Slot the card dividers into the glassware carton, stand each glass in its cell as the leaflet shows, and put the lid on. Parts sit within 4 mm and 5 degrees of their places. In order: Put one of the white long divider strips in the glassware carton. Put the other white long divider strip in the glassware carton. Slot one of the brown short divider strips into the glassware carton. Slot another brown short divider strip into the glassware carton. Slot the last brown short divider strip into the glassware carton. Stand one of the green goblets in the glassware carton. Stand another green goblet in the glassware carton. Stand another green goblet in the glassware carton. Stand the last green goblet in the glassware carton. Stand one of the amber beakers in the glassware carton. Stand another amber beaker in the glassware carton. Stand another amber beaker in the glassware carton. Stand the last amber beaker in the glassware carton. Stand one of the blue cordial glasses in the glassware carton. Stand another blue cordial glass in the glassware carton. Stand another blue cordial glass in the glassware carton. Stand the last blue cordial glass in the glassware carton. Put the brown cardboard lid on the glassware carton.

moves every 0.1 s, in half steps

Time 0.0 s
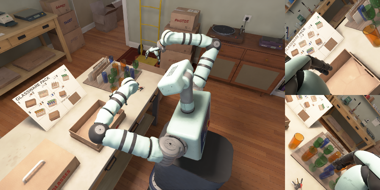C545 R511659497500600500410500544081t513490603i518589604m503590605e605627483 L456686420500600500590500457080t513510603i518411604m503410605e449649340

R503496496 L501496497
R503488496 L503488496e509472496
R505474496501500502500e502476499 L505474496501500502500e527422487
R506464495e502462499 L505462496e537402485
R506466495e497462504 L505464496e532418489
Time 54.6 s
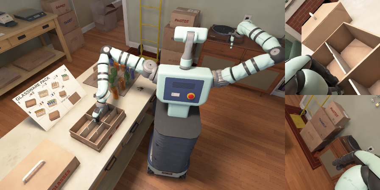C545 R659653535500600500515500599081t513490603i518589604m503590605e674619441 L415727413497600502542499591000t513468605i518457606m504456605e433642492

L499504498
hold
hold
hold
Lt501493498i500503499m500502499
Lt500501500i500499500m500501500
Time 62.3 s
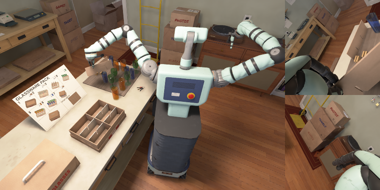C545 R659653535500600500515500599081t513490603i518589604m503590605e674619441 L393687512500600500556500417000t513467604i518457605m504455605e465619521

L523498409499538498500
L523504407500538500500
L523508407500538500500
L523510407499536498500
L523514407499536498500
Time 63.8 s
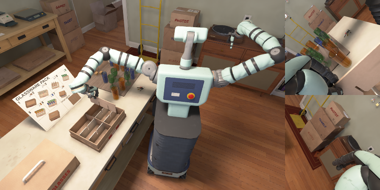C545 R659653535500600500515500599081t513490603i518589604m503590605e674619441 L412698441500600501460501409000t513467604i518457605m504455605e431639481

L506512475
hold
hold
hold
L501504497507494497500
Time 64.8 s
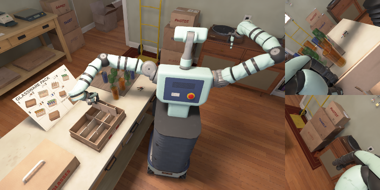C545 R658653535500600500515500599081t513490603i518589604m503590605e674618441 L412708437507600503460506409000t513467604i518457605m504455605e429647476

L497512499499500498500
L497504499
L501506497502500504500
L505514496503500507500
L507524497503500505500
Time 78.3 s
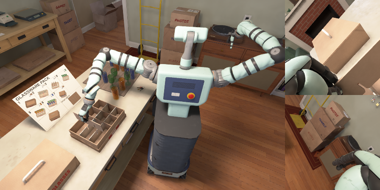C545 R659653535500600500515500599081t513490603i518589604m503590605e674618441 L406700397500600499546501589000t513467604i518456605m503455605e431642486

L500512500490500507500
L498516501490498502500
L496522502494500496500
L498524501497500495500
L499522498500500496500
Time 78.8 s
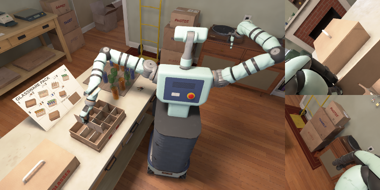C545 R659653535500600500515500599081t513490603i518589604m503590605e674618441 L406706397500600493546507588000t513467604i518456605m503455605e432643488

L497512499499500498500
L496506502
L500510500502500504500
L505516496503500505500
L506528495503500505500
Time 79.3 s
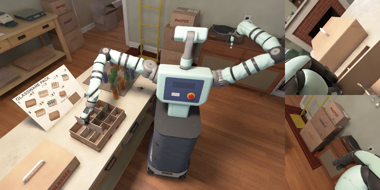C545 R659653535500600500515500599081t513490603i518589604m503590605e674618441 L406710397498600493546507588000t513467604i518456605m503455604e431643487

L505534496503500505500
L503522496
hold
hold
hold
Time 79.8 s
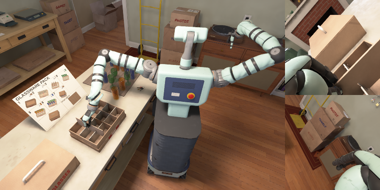C545 R659653535500600500515500599081t513490603i518589604m503590605e674618441 L406715397496600494546507589000t513467604i518456605m503455604e431644484

L501504497
L501510497
L501514497
L501520497
L499526498
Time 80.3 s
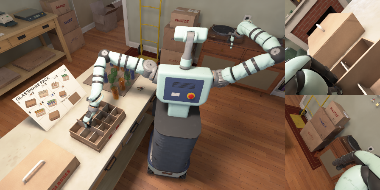C545 R659653535500600500515500599081t513490603i518589604m503590605e674618441 L406719397496600494546507589000t513467604i518456605m503455604e430644483

L499530498
L501530497
L501524497
L501516497
L501510497
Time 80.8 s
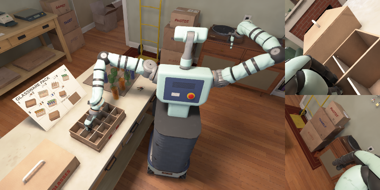C545 R659653535500600500515500599081t513490603i518589604m503590605e674618441 L406727397496600494546507589000t513467604i518456605m503455604e430646479

Lt500492497m501503499
L500500500
hold
hold
L499502498t500494498i500504499m500502500
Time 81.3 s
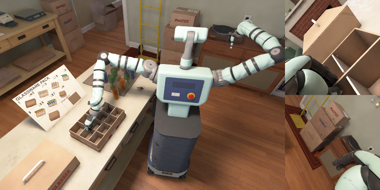C545 R659653535500600500515500599081t513490603i518589604m503590605e674618441 L406727397496600494546507589000t513467604i518456605m504455605e429646479

Lt500498500i500501500m500501500
Lt500501500i500499500m500499500
Lt500501500
Lt500502500i500498500m500498500
Lt500502500i500497500m500497500
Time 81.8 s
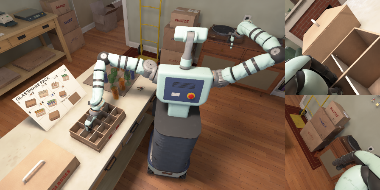C545 R659653535500600500515500599081t513490603i518589604m503590605e674618441 L406728397496600494546507589002t512468604i518454605m504454605e429646479

Lt500506500i500493500m500493500
L501492497t500512500i500488500m500488500
L501476502t500517500i500483500m500485500
L502460508t500520500i500481500m500484500
L507442528500502500500t500520500i500481500m499482500
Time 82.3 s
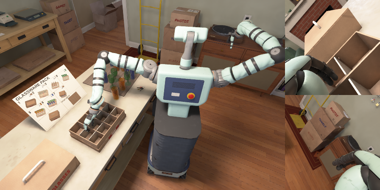C545 R659653535500600500515500599081t513490603i518589604m503590605e674618441 L406723398496600494546507589035t512484604i518437605m504438605e430645482

L509430551502504499500t500520500i500481500m499480500
L512432572502504499500t501516500m500482500
L514440582502504499500i500490500m500489500
L515446588502504499500t500504500
L514448591504504498500t500501500i500498500
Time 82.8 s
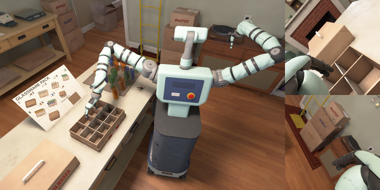C545 R659653535500600500515500599081t513490603i518589604m503590605e674618441 L409706418496600495549507587078t513506604i518415605m504416605e439639505

L515452592503506496500
L515456592
L516460594504504498500
L515464597504506498500
L516468599501506497500
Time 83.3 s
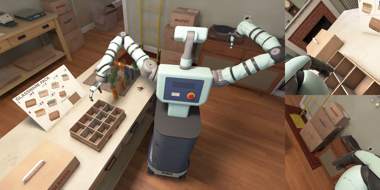C545 R659653535500600500515500599081t513490603i518589604m503590605e674618441 L413695445496600497554505584078t513506604i518415606m504416605e460633528

L516472599501506497500
L514478600504506498500
L515484601504506498500
L516490603503504496500
L516494603503504496500
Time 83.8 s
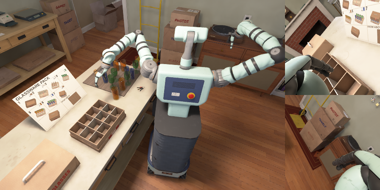C545 R659653535500600500515500599081t513490603i518589604m503590605e674618441 L418690473497600497558504582078t513506604i518415606m504416605e486638542

L514498604502506499500
L514504604502506499500
L516510603503506496500
L515514601503506496500
L513520602504506498500
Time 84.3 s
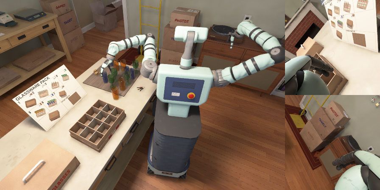C545 R659653535500600500515500599081t513490603i518589604m503590605e674618440 L422692502498600498562503579078t513506604i518415606m504416605e507647547

L513524602504506498500e547522500
L514528600504506498500e539518499
L513534598504506498500e530520499
L513540593503506496500e524522500
L511542583e518524500
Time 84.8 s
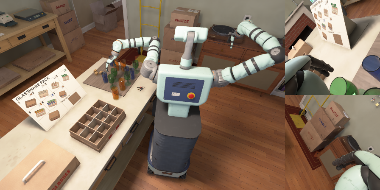C545 R659653535500600500515500599081t513490603i518589604m503590605e674618440 L426701530499600499566501575078t513506604i518415606m504416605e516654547

L509540560502504499500e507522501
L505534538
L501518517
L500504504502502499500
hold
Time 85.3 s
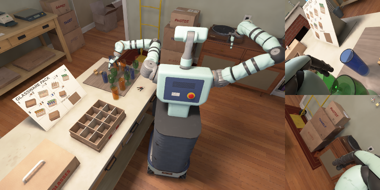C545 R659653535500600500515500599081t513490603i518589604m503590605e674618440 L428709539500600500567500574078t513506604i518415606m504416605e518658547

hold
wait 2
L497498499
L497500499
L496500497
hold
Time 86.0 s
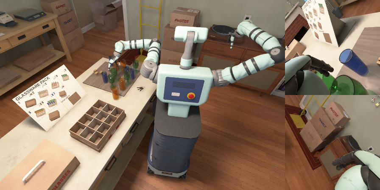C545 R659653535500600500515500599081t513490603i518589604m503590605e674618440 L428709540500600500567500574078t513506604i518415606m504416605e517658547

hold
hold
L499522498t500494500i500505500m500505500
L498542496t500488500i500510500m500511500
L498534496502500499500t500488500i500511500m500512500
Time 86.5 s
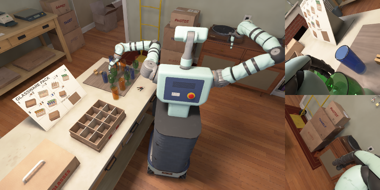C545 R659653535500600500515500599081t513490603i518589604m503590605e674618440 L427715539500600500567500574063t513498605i518423606m504422605e517661548

L499518498t500489500i500510500m500512500
L499506498t500488500i500510500m500512500
Lt500491500i500510500m500512500
Lt500499500i500500499m500501500
Lt500491500i500501500m500501499
Lt500483498i500505499m500503498
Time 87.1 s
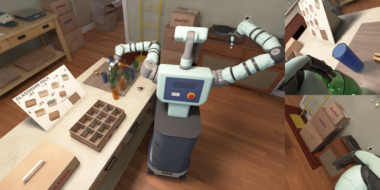C545 R659653535500600500515500599081t513490603i518589604m503590605e674618440 L427716539500600501567499574050t513493605i518430605m503430606e517662548

Lt501478497i500510499m500507498
L499496498t501480497i500511499
L498482496t501480497i499513499m500510499
L498462496
L498434496500496500500
L498410492500492500500e494450496
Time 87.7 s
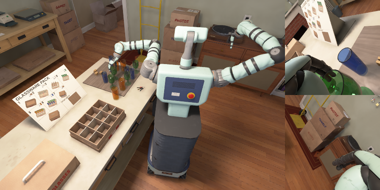C545 R659653535500600500515500599081t513490603i518589604m503590605e674618440 L427708539500600501567499575048t513491605i517430605m503430606e517658547

L498400486500490500500e495442494
L495398480500488500500e492448493
L495400476500488500500e487448491
L494406468500488500500e486448489
L492428451500488500500
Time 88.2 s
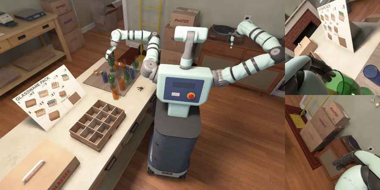C545 R659653535500600500515500599081t513490603i518589604m503590605e674619440 L426684535500600501559499581048t513491605i517430605m503430606e514642545

L488454433498490501500
L484476415497490499500
L482492402499488498500e469488499
L482498398500486500500e464490499
L483500395498486501500e458494500
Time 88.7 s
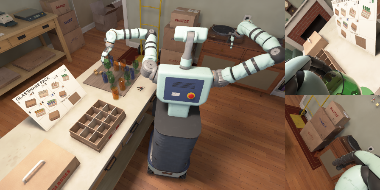C545 R659653535500600500515500599081t513490603i518589604m503590605e674618440 L422675510500600502548498587048t513491605i517430605m503430606e506637544

L482508396498488501500e451496499
L483514399498488501500e445498497
L483516399498488501500t500480497i500512499m501509498e439498493
L482520398498488501500e436496491
L483522399500488500500
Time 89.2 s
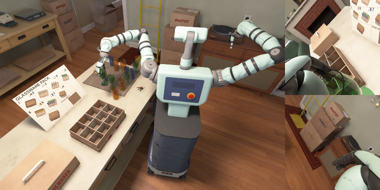C545 R659653535500600500515500599081t513490603i518589604m503590605e674619440 L418680482500600501538499593048t513491605i517430605m504430606e489635542

L483520399501488502500
L482522398499486503500
L483522399498486501500
L484526406498488501500e425494458
L487532416498490501500
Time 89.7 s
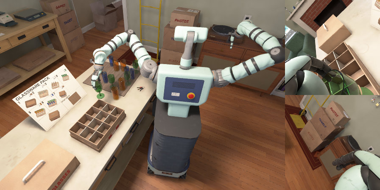C545 R659653535500600500515500599081t513490603i518589604m503590605e674618441 L413687455500600501526499597048t513491605i518430605m504430606e467633532

L490536443498492501500
L494534469499494503500
L498520487
hold
hold
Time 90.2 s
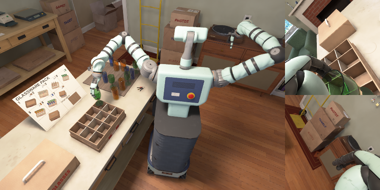C545 R659653535500600500515500599081t513490603i518589604m503590605e674618441 L412694447500600501522499598048t513491605i518430605m504430606e459634528

hold
hold
hold
L499512498
L500530500497498499500
L501550497
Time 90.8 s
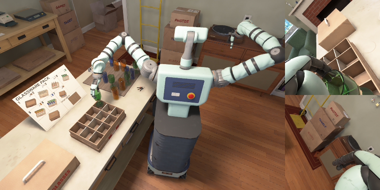C545 R659653535500600500515500599081t513490603i518589604m503590605e674618441 L412697447500600500521500598048t513491605i518430605m504430606e459636528

L501564497500500500500
L501568497
L501566497e481510487
L502548499e486506489
L502528499e489506492
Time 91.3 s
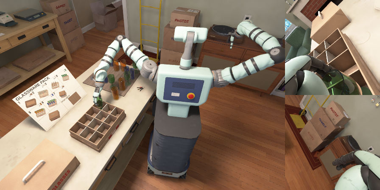C545 R658653535500600500515500599081t513490603i518589604m503590605e674619441 L412715447500600500521500598048t513491605i518430605m504430606e453639525

L501514497
L501506497
hold
hold
hold
L499500498t500490499i500506499m500505499
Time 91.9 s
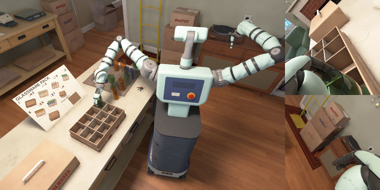C545 R659653535500600500515500599081t513490603i518589604m503590605e674618441 L412718447500600500521500598048t513491605i518430605m504430605e452640524

Lt500501500i500501500m500501500
Li500499500m500499500
Lt500501500i500498500m500498500
Lt500501500i500497500m500497500
L499494498t500502500i500497500m500497500
L501482497t500509500i500492500m500492500
L501466497t500510500i500491500m500491500
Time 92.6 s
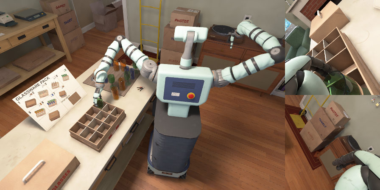C545 R658653535500600500515500599081t513490603i518589604m503590605e674618441 L412715447500600500521500598062t513498605i518423606m504423606e453639525

L501446497t500508500m500493500
L501432497t500503500
L501440497
L499456498
L499476498
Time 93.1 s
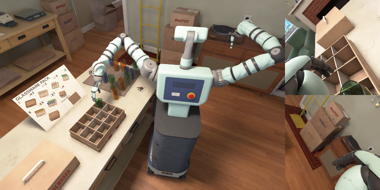C545 R659653535500600500515500599081t513490603i518589604m503590605e674618441 L412701447500600500521500598072t513503605i518418605m504418605e457637527

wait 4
L501498497
L503498496
hold
hold
hold
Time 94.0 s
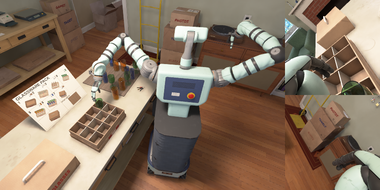C545 R659653535500600500515500599081t513490603i518589604m503590605e674618441 L412701447500600500521500598072t513503605i518418605m504418605e457637528

B503496499
B509487498
B516477496
B518474495
B514479496
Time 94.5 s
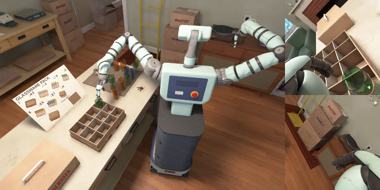C545 R669653539500600500516500599081t513490603i518589604m503590605e683618444 L421701453500600500522500598072t513503605i518418605m504418605e468637533

hold
hold
hold
hold
hold
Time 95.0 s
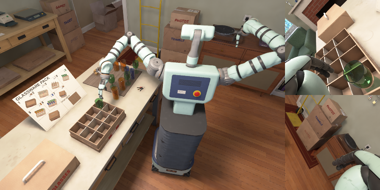C545 R670652538500600500516500599081t513490603i518589604m503590605e685618444 L422702454500600500522500597072t513503605i518418605m504418605e470637534

hold
L507494501
hold
hold
hold
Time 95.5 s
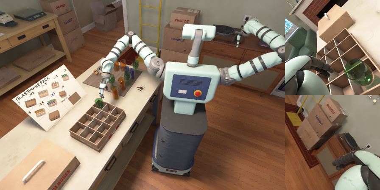C545 R672653539500600500516500599081t513490603i518589604m503590605e685618444 L424701455500600500523500597072t513503605i518418605m504418605e470637534

L503482507500498500500t500503500i500497500m500497500
L511464519500496500500
L523458540500494500500
L533458564500492500500
L538466580500492500500
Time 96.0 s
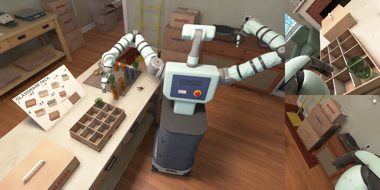C545 R672653539500600500516500599081t513490603i518589604m503590605e685618445 L428693464499600500518500598078t512506605i518415605m504415606e481638542

L541476587501492497500
L543484590501490497500e594516540
L545492590502490499500e593512529
L545502590502490499500e593514523
L544510592501490497500e586514514
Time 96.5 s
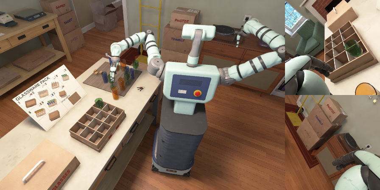C545 R672653539500600500516500599081t513490603i518589604m503590605e685618444 L440691489499600499510501600078t512506605i518415605m504415605e506643552

L542516593501490497500
L540522589503490496500
L541530587504492498500
L540538585502492499500e556506496
L536544580501490497500
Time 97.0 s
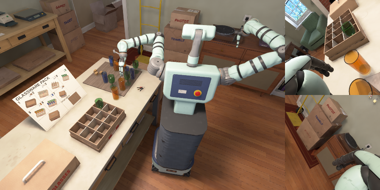C545 R672653539500600500516500599081t513490603i518589604m503590605e685618444 L451697512499600499502501600078t512506605i518415605m504415605e525647553

L532548573504490498500
L525544552504494498500
L515534531502496499500
L506518513
hold
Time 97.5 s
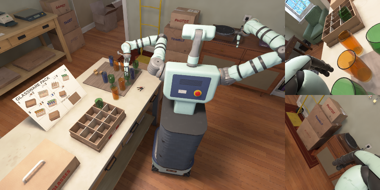C545 R672653539500600500516500599081t513490603i518589604m503590605e685618444 L458709527500600500495500600078t512506605i518415605m504415605e530651552

hold
hold
L501502502502500499500t500495500i500506500m500505500
L502510504t500489500i500511500m500511500
L501524502t500489500i500511500m500511500
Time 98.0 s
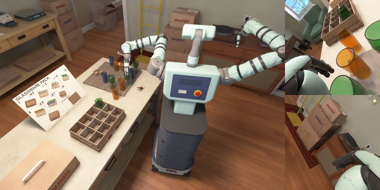C545 R672653539500600500516500599081t513490603i518589604m503590605e685618444 L458710527500600501495499600068t513502605i518421606m504420606e530651553

L499534498t500490500i500510500m500512500
L499528498t500490500i500511500m500512500
L499516498t500489500i500511500m500512500
L499506498t500501500i500501500m500500499
Lt501493499i500503499m500501499
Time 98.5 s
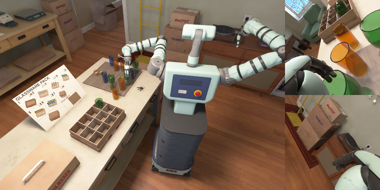C545 R672653539500600500516500599081t513490603i518589604m503590605e685618444 L458716527500600501495499600050t513494605i518431606m503431606e530655553

Lt501485499i499507499m500503499
Lt501480498i499511499m500506499
L497496499i499512499
L496482497t502481497i500514498m501509498
L498460496m501509499e500472496
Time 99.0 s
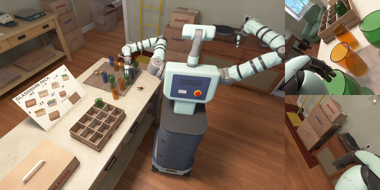C545 R672653539500600500516500599081t513490603i518589604m503590605e685618444 L458715527500600501496499600048t512491605i518431605m503430605e530654553

L500430496e505454491
L497406493500502500500t501480497e506450488
L495396489500504500500e507448486
L493396486499504498500e502450486
L487402477499504498500e494456487
